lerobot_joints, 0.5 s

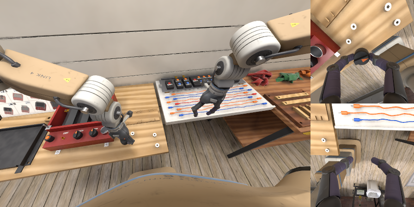R joints 126 38 -126 125 -64 16 -97, 327 -273 1049, -1 1 -100, -1 -100 -1, 45, tips 0 -31 146, 0 30 146. L joints 105 5 -116 116 -62 2 -108, 293 102 964, 0 0 -100, -60 -80 0, 30, tips 0 22 145, 0 -25 146. Torso joints 588. Base. Camera 93 -14 1452, 63 -10 -77, -15 -99 0
{"right_j1.pos": 125.7, "right_j2.pos": 37.5, "right_j3.pos": -125.9, "right_j4.pos": 124.7, "right_j5.pos": -63.9, "right_j6.pos": 15.7, "right_j7.pos": -97.4, "right_grip.pos": 35, "right_thumb_x.pos": 0.0, "right_thumb_y.pos": -30.9, "right_thumb_z.pos": 146.2, "right_index_x.pos": 0.0, "right_index_y.pos": 30.5, "right_index_z.pos": 146.5, "left_j1.pos": 104.9, "left_j2.pos": 5.2, "left_j3.pos": -115.8, "left_j4.pos": 116.0, "left_j5.pos": -62.0, "left_j6.pos": 2.3, "left_j7.pos": -108.4, "left_grip.pos": 24, "left_thumb_x.pos": 0.0, "left_thumb_y.pos": 22.2, "left_thumb_z.pos": 145.4, "left_index_x.pos": 0.0, "left_index_y.pos": -24.5, "left_index_z.pos": 146.3, "t1.pos": 587.5, "forward.pos": 0.0, "left.pos": 0.0, "turn_left.pos": 0.0}

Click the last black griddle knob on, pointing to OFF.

{"right_j1.pos": 125.2, "right_j2.pos": 37.5, "right_j3.pos": -126.1, "right_j4.pos": 124.7, "right_j5.pos": -63.7, "right_j6.pos": 15.0, "right_j7.pos": -97.5, "right_grip.pos": 35, "right_thumb_x.pos": 0.0, "right_thumb_y.pos": -31.1, "right_thumb_z.pos": 146.2, "right_index_x.pos": 0.0, "right_index_y.pos": 30.1, "right_index_z.pos": 146.7, "left_j1.pos": 109.2, "left_j2.pos": 28.5, "left_j3.pos": -119.0, "left_j4.pos": 122.1, "left_j5.pos": -65.1, "left_j6.pos": 3.7, "left_j7.pos": -89.9, "left_grip.pos": 12, "left_thumb_x.pos": 0.0, "left_thumb_y.pos": -4.1, "left_thumb_z.pos": 133.7, "left_index_x.pos": 0.0, "left_index_y.pos": 14.4, "left_index_z.pos": 127.4, "t1.pos": 591.1, "forward.pos": 0.0, "left.pos": 0.0, "turn_left.pos": 0.0}
